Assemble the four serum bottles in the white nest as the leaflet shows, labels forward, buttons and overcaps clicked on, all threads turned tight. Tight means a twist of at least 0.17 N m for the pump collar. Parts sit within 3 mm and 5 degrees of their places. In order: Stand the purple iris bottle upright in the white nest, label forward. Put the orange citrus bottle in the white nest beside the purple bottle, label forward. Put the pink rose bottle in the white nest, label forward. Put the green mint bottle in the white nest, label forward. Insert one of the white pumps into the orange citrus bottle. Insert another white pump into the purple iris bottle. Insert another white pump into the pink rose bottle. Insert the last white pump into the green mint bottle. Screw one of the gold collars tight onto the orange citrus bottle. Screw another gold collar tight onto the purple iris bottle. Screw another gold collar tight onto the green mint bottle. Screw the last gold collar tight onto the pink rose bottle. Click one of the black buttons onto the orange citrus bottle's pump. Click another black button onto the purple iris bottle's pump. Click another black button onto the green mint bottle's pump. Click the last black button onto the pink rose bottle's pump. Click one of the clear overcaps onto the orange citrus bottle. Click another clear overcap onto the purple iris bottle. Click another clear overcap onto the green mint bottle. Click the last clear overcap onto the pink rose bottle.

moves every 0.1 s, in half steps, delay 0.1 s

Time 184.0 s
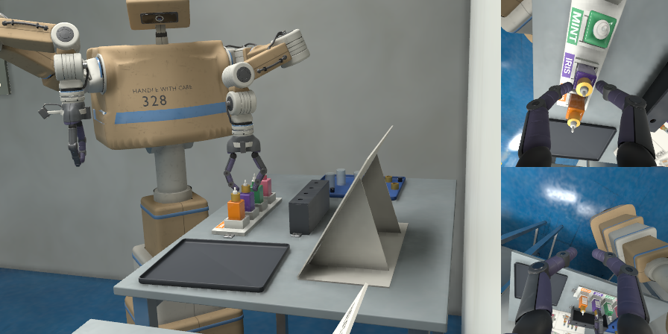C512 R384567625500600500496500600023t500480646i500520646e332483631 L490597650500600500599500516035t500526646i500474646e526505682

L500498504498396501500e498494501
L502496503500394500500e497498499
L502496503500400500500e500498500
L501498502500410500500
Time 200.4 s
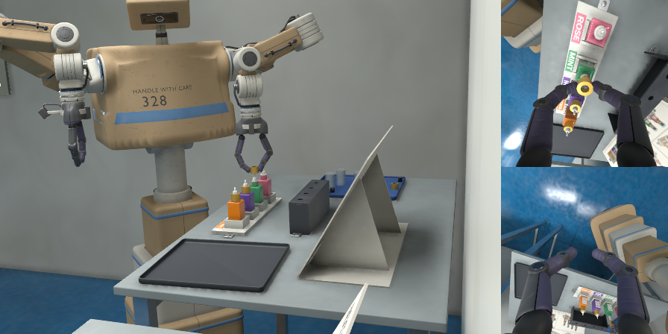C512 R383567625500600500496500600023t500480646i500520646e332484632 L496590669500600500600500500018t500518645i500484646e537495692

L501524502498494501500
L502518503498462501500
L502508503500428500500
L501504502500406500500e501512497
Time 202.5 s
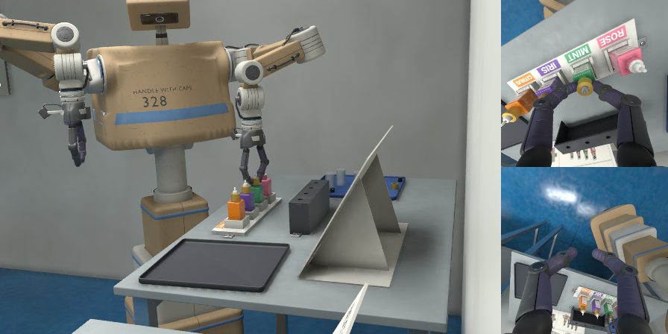C512 R384567625500600500496500600023t500480646i500520646e332484632 L496597669500600500580500559018t500519645i500484646e538502691

L499502505500614500500
L500500504500614500500
L500502504500616500500
L500502504500616500500e495488499
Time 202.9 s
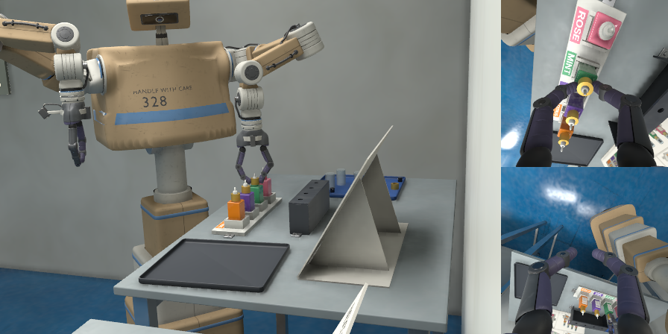C512 R384567625500600500496500600023t500480646i500520646e332484632 L496597669500600500598500482018t500519645i500484646e537500691

L500500504500614500500
L500500504500616500500
L500502504500616500500
L500502504500616500500e492488498
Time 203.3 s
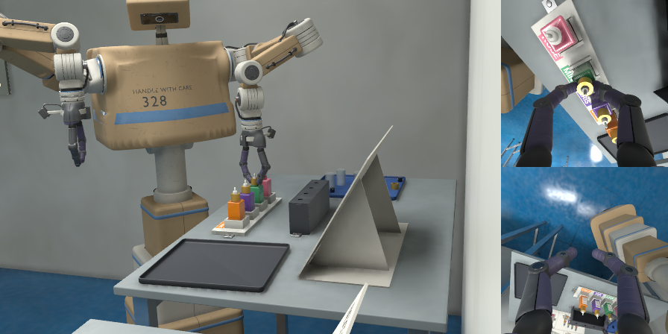C512 R383567625500600500496500600023t500480646i500520646e332484632 L496597669500600500563500422018t500519645i500484646e536498690

L500500504500614500500
L500500504500614500500
L500502504500612500500
L500502504500612500500e492490498
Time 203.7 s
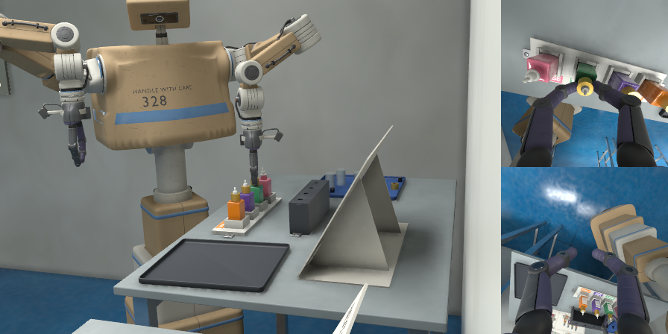C512 R383567625500600500496500600023t500480646i500520646e332484632 L496597669500600500475500403018t500519645i500484646e534495690

L502500503500612500500
L499502503500616500500
L501502502500614500500
L502500503500614500500e490488499
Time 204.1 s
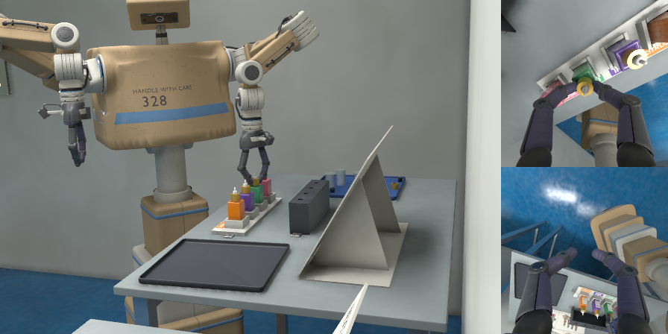C512 R383567625500600500496500600023t500480646i500520646e332484632 L496597669500600500418500443018t500518645i500484646e533493690

L500500504500614500500
L499502503502616499500
L499502503502616499500
L499500503501614502500e488488500
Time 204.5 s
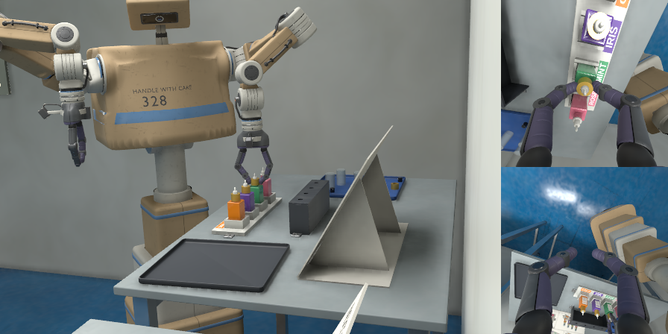C512 R383567625500600500496500600023t500480646i500520646e332484632 L496597669501600500405501530018t500518645i500483646e530490690

L500500504501606502500
L499500503500588500500
L499500503500554500500
hold
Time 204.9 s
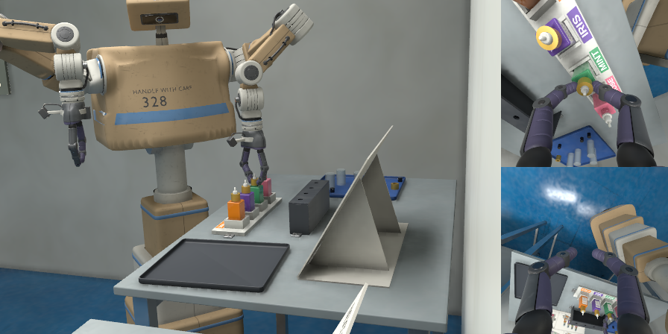C512 R383567625500600500496500600023t500480646i500520646e332484632 L496597669500600500441500581018t500518645i500483646e529488690

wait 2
Lt500492498i500511497
Lt500499500i500501500
Lt500502500i500498500
Lt500504500i500496500
Lt500506500i500494500
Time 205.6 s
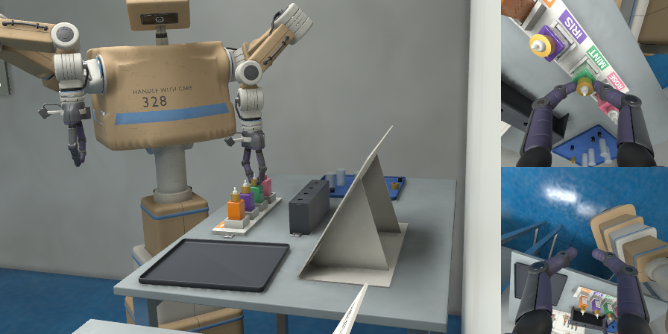C512 R383567625500600500496500600023t500480646i500520646e332484632 L496597669500600500448500586023t500521646i500481646e529488690

L502500503t500506500i500493500
Lt500503500i500495500
hold
hold
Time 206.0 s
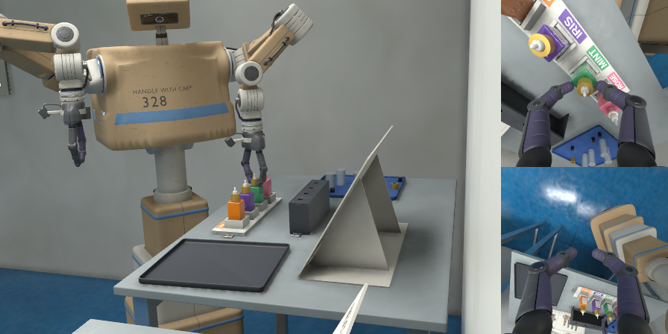C512 R383567625500600500496500600023t500480646i500520646e332484632 L496598669500600500448500586034t500526646i500475646e529488690

hold
L499498503500482500500
L500498504500450500500
L502498503500422500500
L502498503498402501500
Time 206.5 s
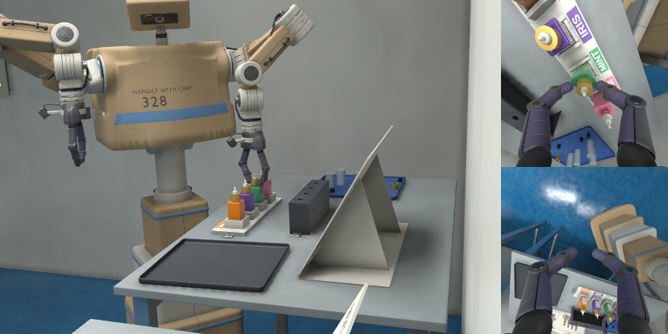C512 R383567625500600500496500600023t500480646i500520646e332484632 L496598669500600501424500565035t500526646i500474646e530490690

L502496503498394501500e508506502
L500496504500390500500
L499498503500388500500
L499498503500390500500
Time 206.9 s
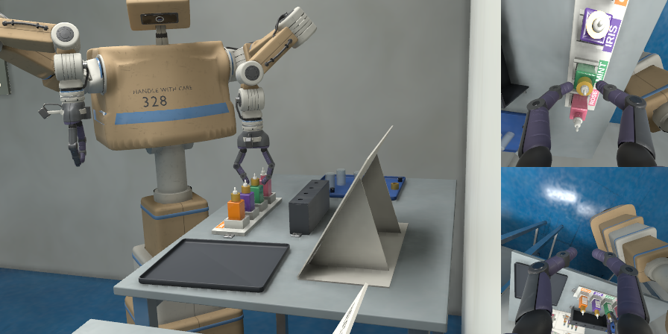C512 R384567625500600500496500600023t500480646i500520646e332484632 L496597669500600500400500503035t500526646i500474646e531491690

L500498504500388500500
L500498504500390500500e507508500
L500498504500390500500
L499496503500390500500
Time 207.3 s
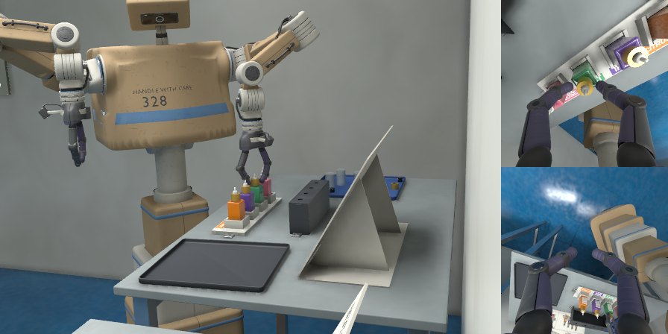C512 R384567625500600500496500600023t500480646i500520646e332484632 L496598669500600500428500430035t500526646i500474646e533494690

L499498503500388500500
L501498502500390500500
L501498502500388500500e504510500
L499498503500392500500
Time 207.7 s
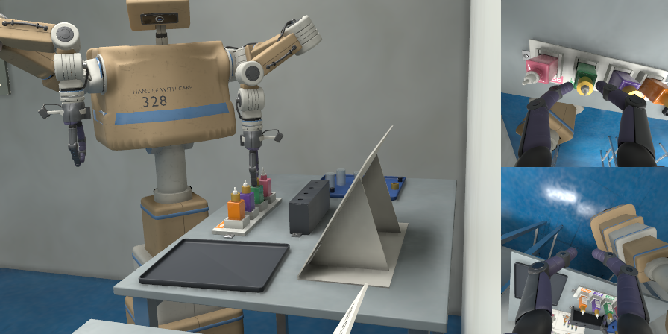C512 R384567625500600500496500600023t500480646i500520646e332484632 L496597669499600500501500400035t500526646i500474646e535496691

L500498504500388500500
L502498503500390500500
L501498502500390500500e502508499
L499498503500390500500
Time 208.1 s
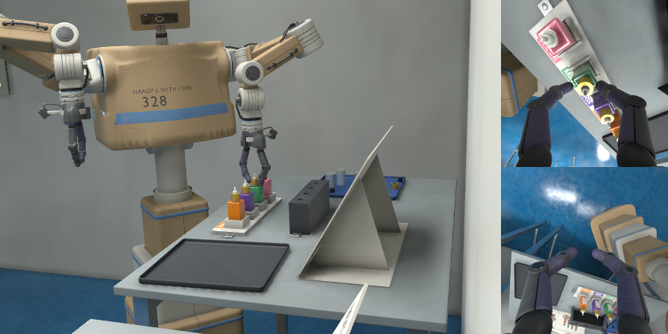C512 R383567625500600500496500600023t500480646i500520646e332484632 L496597669500600500572500431035t500526646i500474646e537499691

L499496503500390500500
L501496502500390500500
L501498502500388500500
L502498503500390500500e502510499
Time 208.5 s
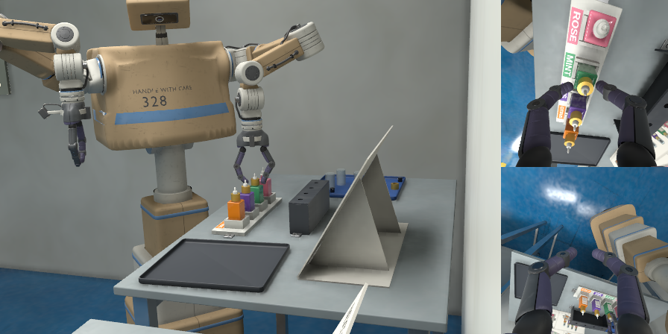C512 R383567625500600500496500600023t500480646i500520646e332484632 L496597669500600500599500513035t500526646i500474646e538502691

L502498503500388500500
L501498502500390500500
L499498503500396500500e502508499
L501496502500406500500
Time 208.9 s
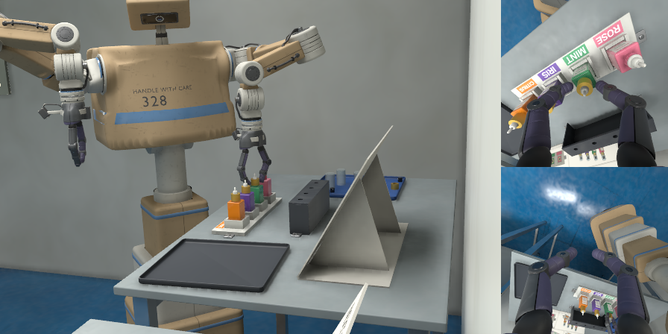C512 R383567625500600500496500600023t500480646i500520646e332484632 L496597669500600500567500574035t500526646i500474646e538503691

L500496504498434501500
L500498504498466501500
hold
hold
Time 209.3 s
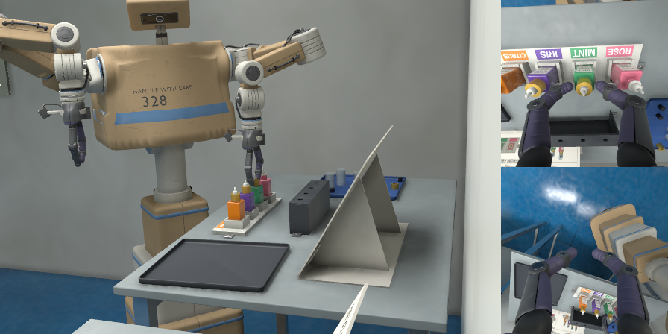C512 R384567625500600500496500600023t500480646i500520646e332484632 L496597669500600500533500595035t500526646i500474646e539504691

L501498502
L503498501
hold
hold
hold
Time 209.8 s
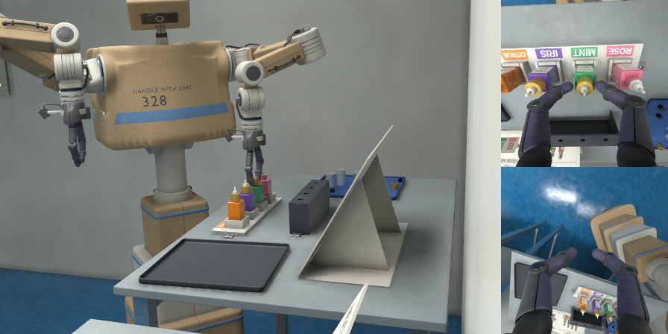C512 R384567625500600500496500600023t500480646i500520646e332484632 L496597669500600500533500594035t500526646i500474646e539504691

Lt500496500i500504500
hold
Lt500496500i500504500
Lt500496500i500504500
Lt500496500i500504500
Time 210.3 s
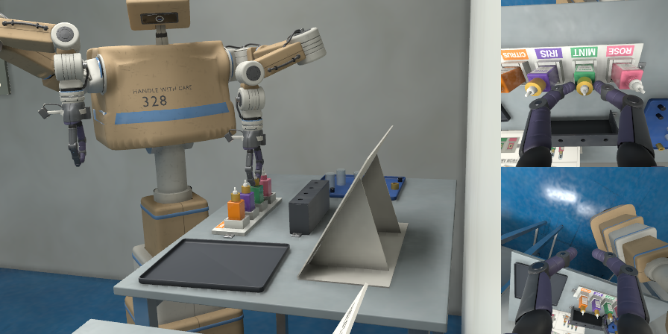C512 R384567625500600500496500600023t500480646i500520646e332484632 L496597669500600500533500594027t500522646i500478646e539504691

Lt500496500i500504500
Lt500501500i500504500
Lt500498499i500504499
Lt500493497i500511496
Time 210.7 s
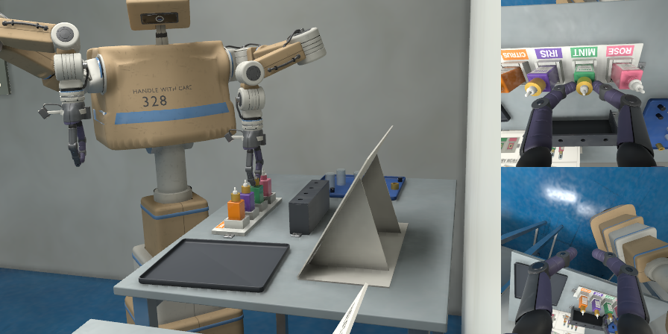C512 R384567625500600500496500600023t500480646i500520646e332484632 L496597669500600500533500594022t500520646i500481647e539504691

Lt500487495i500516493
Lt500487495i500517493
Li500517493
Lt500488496
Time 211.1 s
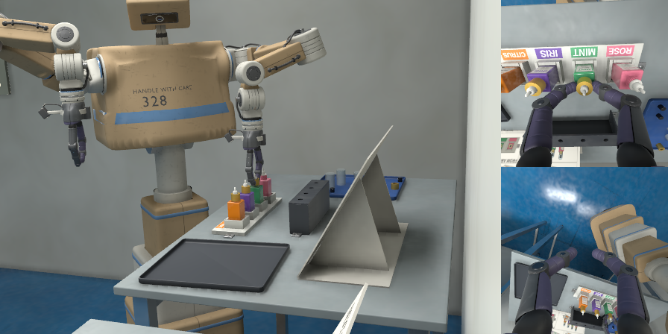C512 R384567625500600500496500600023t500480646i500520646e332484632 L496597669500600500533500594019t500518645i500482646e539504691

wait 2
L499498503500534500500
L499498503500570500500
L501498502500594500500e492488498
L501498502500606500500
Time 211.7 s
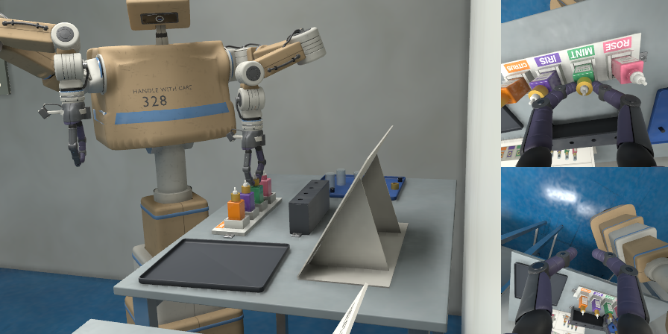C512 R384567625500600500496500600023t500480646i500520646e332484632 L496597669500600500562500579019t500518645i500482646e538503691

L501498502499612498500
L500498504500614500500
L500498504500616500500
L501498502500614500500e493484500
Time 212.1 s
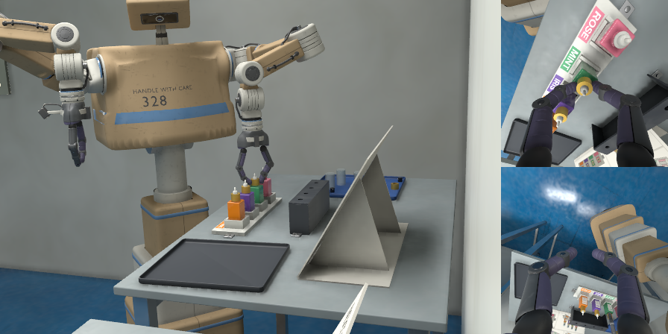C512 R383567625500600500496500600023t500480646i500520646e332484632 L496597669500600500600500509019t500518645i500482646e537501691

L501498502500612500500
L499498503500614500500
L499498503500612500500
L500498504500614500500
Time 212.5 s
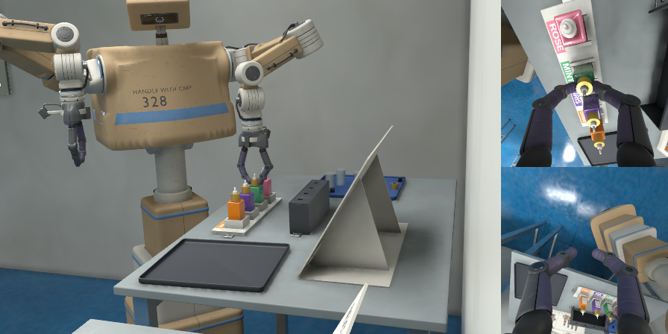C512 R383567625500600500496500600023t500480646i500520646e332484632 L496597669500600500581500442019t500518645i500482646e536499690

L502498503500612500500e493486500
L502498503498614501500
L499498503498614501500
L499498503500612500500
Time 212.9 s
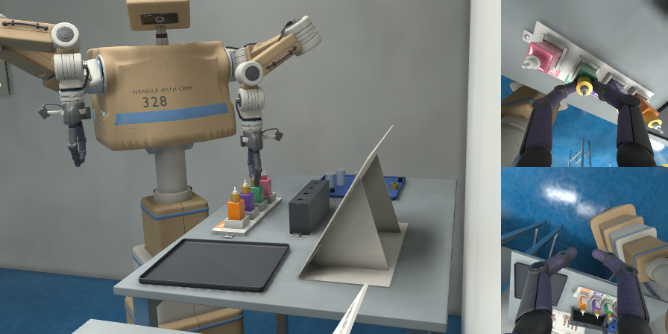C512 R383567625500600500496500600023t500480646i500520646e332484632 L496598669500600500502500400019t500518645i500482646e535496691

L501498502500614500500e489486497
L501498502500612500500
L499498503500612500500
L502498503500614500500
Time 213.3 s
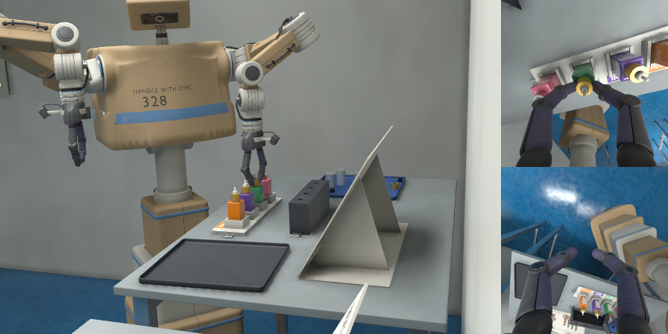C512 R384567625500600500496500600023t500480646i500520646e332484632 L496598669500600500436500423019t500518645i500482646e533494690

L502498503498602501500
L502498503500584500500e493490500
L500498504500552500500
L499496503
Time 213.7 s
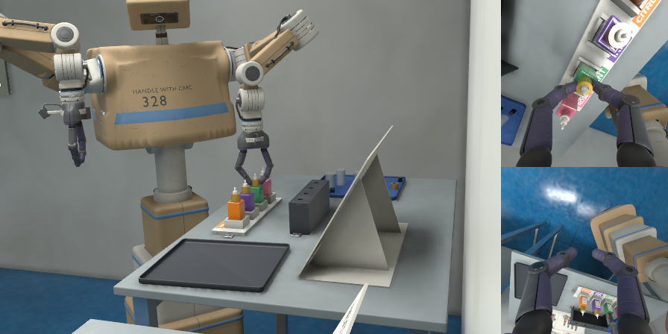C512 R384567625500600500496500600023t500480646i500520646e332484632 L496598669500600500401500485019t500518645i500483646e532492690

hold
hold
Lt500485494i500522491
L501498502500506500500t500474487i500537479
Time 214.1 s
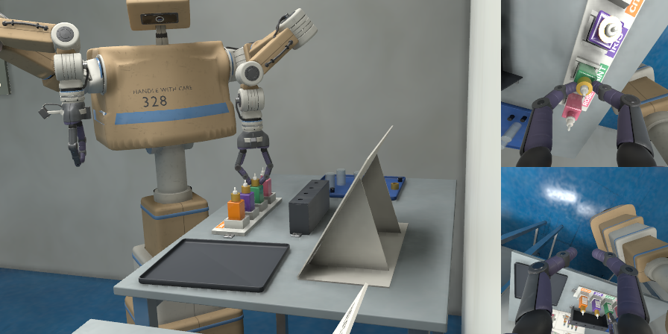C512 R384567625500600500496500600023t500480646i500520646e332484632 L496598669500600500400500494019t500518645i500482646e532492690

L501498502500532500500t500466480i500546468
L501498502500556500500t500466479i500546467
L502496503500544500500t500466479i500547467
hold
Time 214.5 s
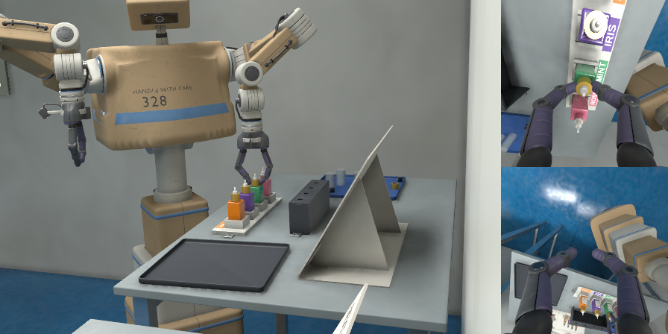C512 R383567625500600500496500600023t500480646i500520646e332484632 L496598669500600501402500521017t500517645i500483645e531491690

hold
hold
L501496502498512501500
L501496502498520501500
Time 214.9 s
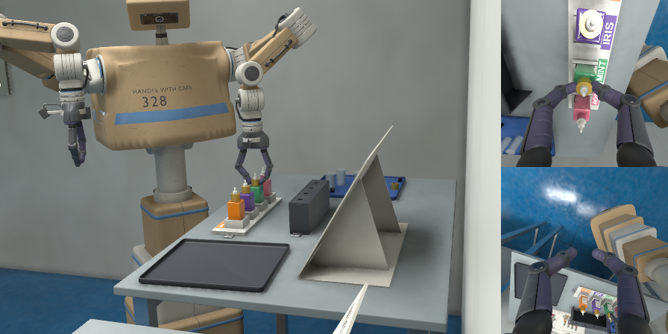C512 R383567625500600500496500600023t500480646i500520646e332484632 L496598669500600500403500524017t500517645i500483645e531491690

L502496503500516500500
hold
hold
Lt500473486i500538478
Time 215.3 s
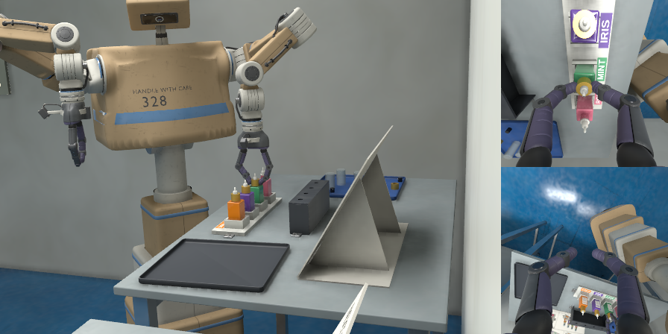C512 R383567625500600500496500600023t500480646i500520646e332484632 L496598669500600501404500530018t500517645i500483646e531491690

Lt500490497i500515495
Lt500501500i500499500
Lt500503500i500497500
L499498503t500504500i500495500
Lt500506500i500494500
Lt500507500
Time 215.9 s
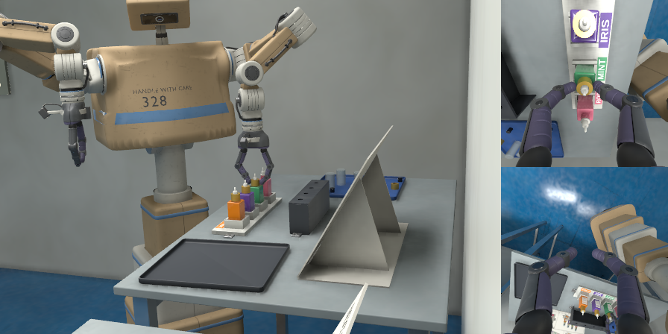C512 R384567625500600500496500600023t500480646i500520646e332484632 L496598669500600501405500530025t500521646i500479646e531491690

Lt500504500
hold
hold
L502494503
L502476503
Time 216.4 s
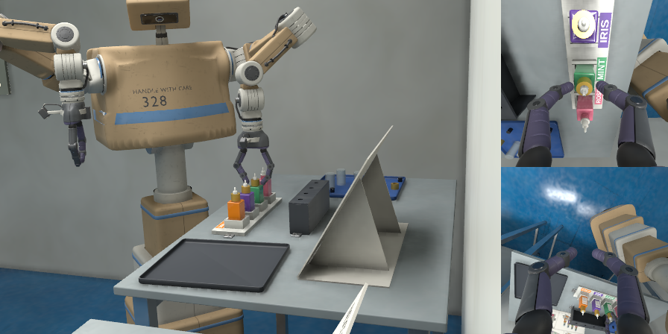C512 R384567625500600500496500600023t500480646i500520646e332484632 L496597669500600501405500531035t500526646i500475646e531491690

L503454505e499464519
L518444511500492500500
L541448518500482500500
L579466533500468500500
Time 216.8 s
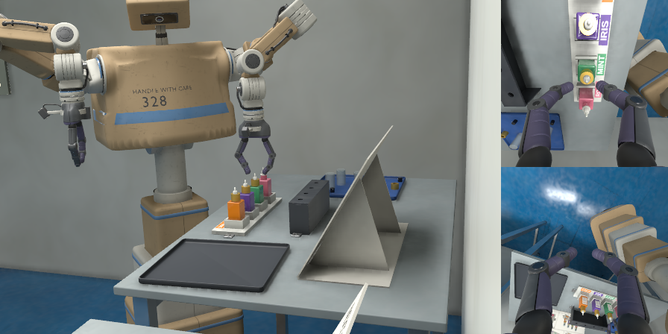C512 R383567625500600500496500600023t500480646i500520646e332484632 L500587671500600500403500525035t500526646i500475646e534483697

L609484545500458500500e589514582
L627496551500450500500e604544597
L627506551500450500500e596564602
L628512553502450499500
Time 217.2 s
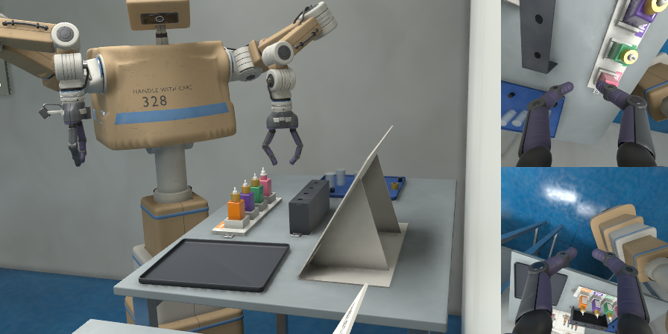C512 R384567625500600500496500600023t500480646i500520646e332484632 L525586680499600500400499491035t500526646i500475646e555490718

L625514552501450497500
L625516552501450497500
L628518553501450497500
L625520552501452497500
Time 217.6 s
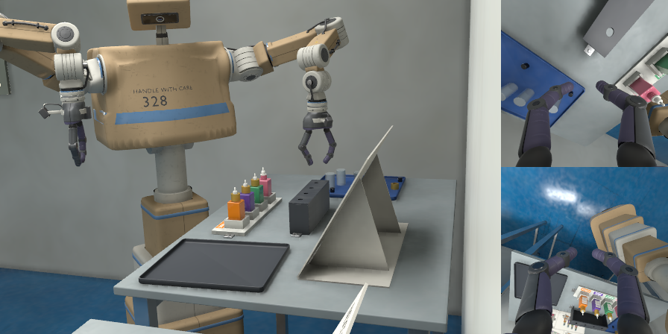C512 R384567626500600500496500600023t500480646i500520646e332484632 L551590691499600500410499457035t500526646i500475646e564499738

L627522551501450497500
L624524551501450497500
L627526551502450496500
L625528552502450496500
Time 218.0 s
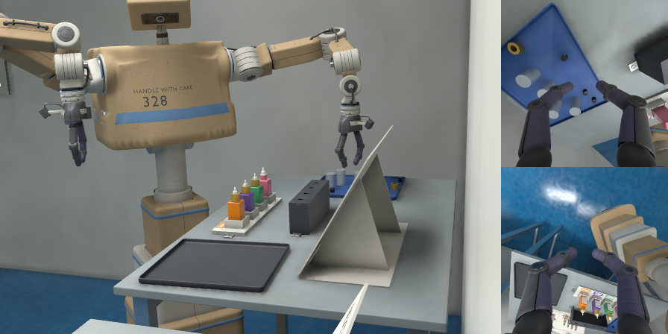C512 R384567626500600500496500600023t500480646i500520646e332484632 L577596701498600500431499428035t500526646i500475646e566506749

L624528551501450497500
L620528548500452496500e504530479
L610528543500456496500e504534463
L582526534500466496500e501532453
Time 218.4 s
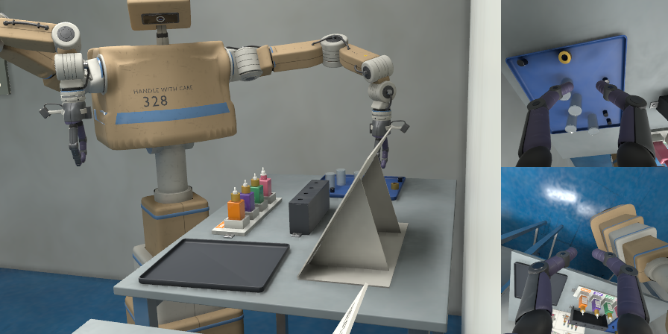C512 R384567626500600500496500600023t500480646i500520646e332484632 L602602711498600500460499408035t500526646i500475646e566512746

Re503498498 L553520520500478496500e499524459
L525512507
L508502502501498497500
hold
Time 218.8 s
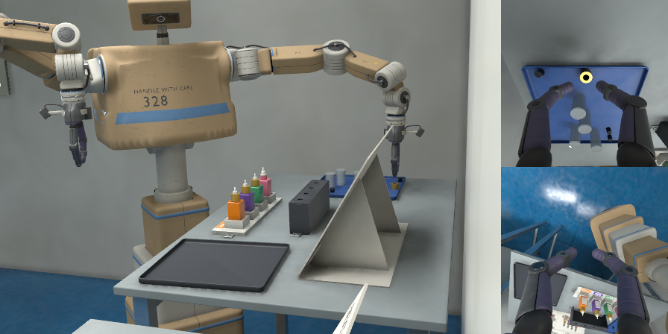C512 R384567626500600500496500600023t500480646i500520646e332484631 L609606714499600500469499405035t500526646i500475646e566515741

hold
hold
hold
L495498499
L493498500
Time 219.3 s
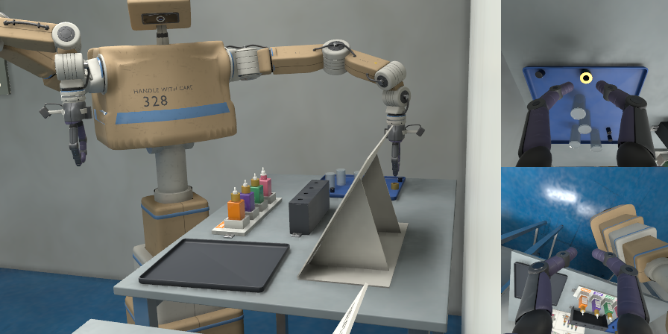C512 R384567626500600500496500600023t500480646i500520646e332484632 L609606714500600500469500405035t500526646i500475646e566515741

L493496500
hold
hold
L496508500
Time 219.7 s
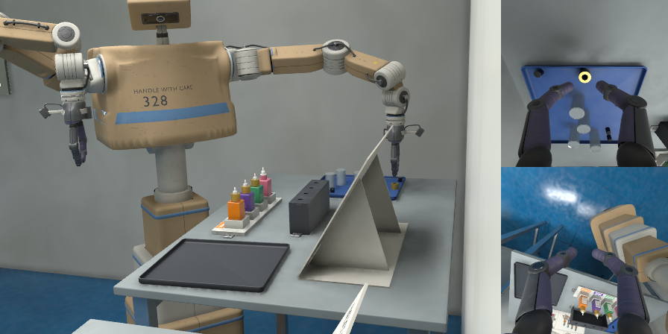C512 R384567626500600500496500600023t500480646i500520646e332484632 L609606713500600500469500405035t500526646i500475646e566515741

L496524500
L494536501
L496542500
L497538499
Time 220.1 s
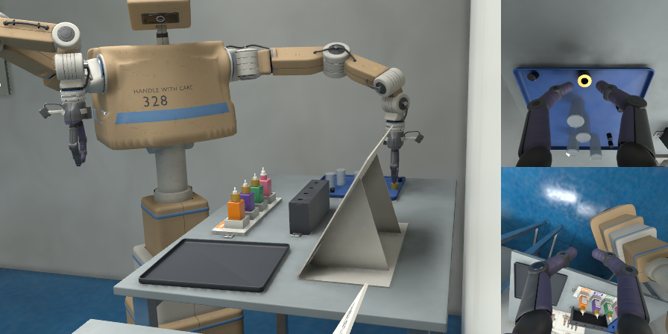C512 R384567626500600500496500600023t500480646i500520646e332484632 L608612713500600500469500405035t500526646i500475646e566518740

L498528501
L497514502
hold
hold
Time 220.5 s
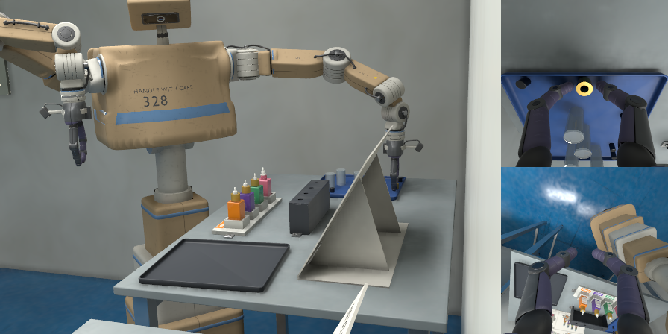C512 R384567626500600500496500600023t500480646i500520646e332484632 L608618713500600500469500405035t500526646i500475646e566522738

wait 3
L498494501
hold
hold
L497496502
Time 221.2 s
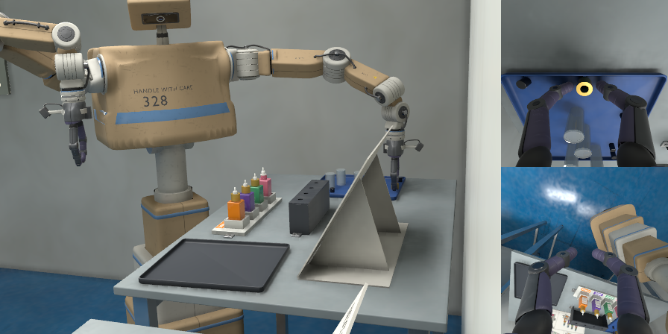C512 R384567626500600500496500600023t500480646i500520646e332484632 L609617713500600500469500405035t500526646i500475646e566521738

hold
Lt500496501i500504501
hold
Lt500496500i500504500
Lt500494500i500505500
Lt500494500i500506500
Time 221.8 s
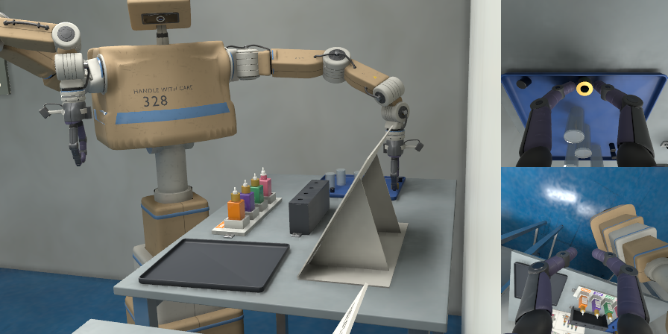C512 R384567626500600500496500600023t500480646i500520646e332484632 L609617713500600500469500405027t500522646i500479647e566521738

Lt500495500
Lt500497499i500504499
Lt500492497i500513495
Lt500486494i500521491
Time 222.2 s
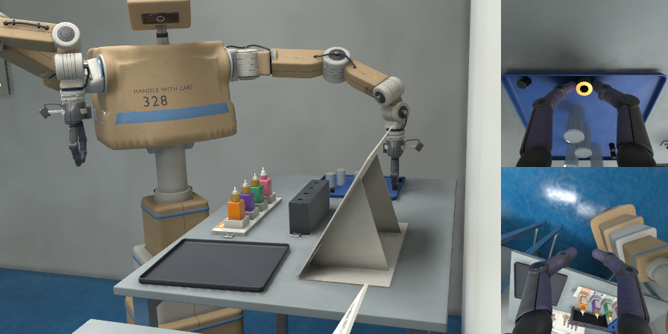C512 R384567626500600500496500600023t500480646i500520646e332484632 L609617713500600500469500405021t500519646i500481647e566521738

Lt500485494i500523490
Lt500484493i500523490
hold
hold
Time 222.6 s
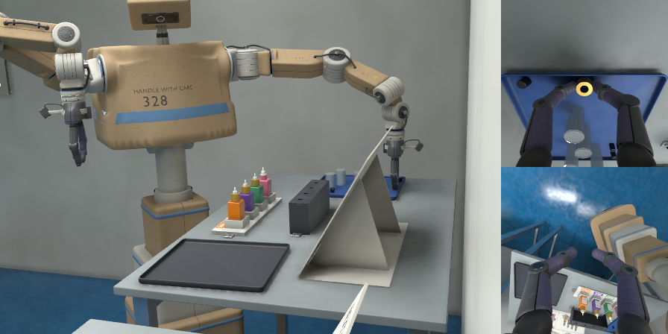C512 R384567626500600500496500600023t500480646i500520646e332484632 L609617713500600500469500405018t500517646i500482646e566521738

L491474501500494500500t500485494
L480452498500484500500
L451434491500470500500
L421426483500460500500
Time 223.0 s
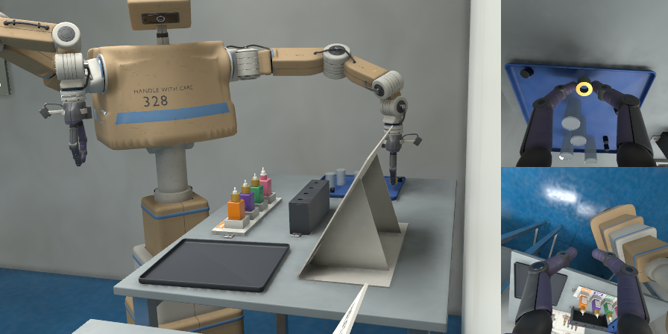C512 R384567626500600500496500600023t500480646i500520646e332484632 L604610712500600500480500402018t500517646i500482646e567517745

L396424477500452500500
L386434474501446502500
L380446472501444502500e497482518
L376452473501442502500e497474499
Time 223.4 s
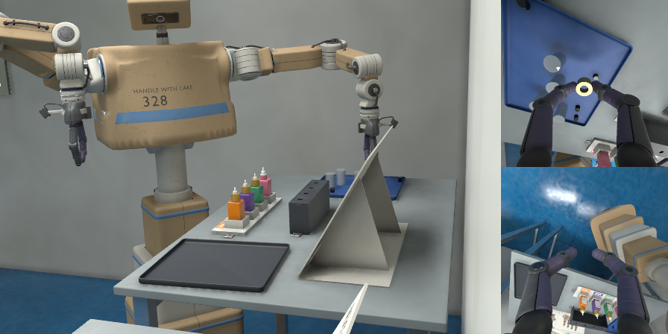C512 R384567626500600500497500600023t500480646i500520646e332484632 L582596707501600499517499401018t500517646i500482646e566513755

L370458471501440502500e499470482
L368464472500440504500e498466464
L366468471500440504500e497458451
L366470471500440504500e491450433
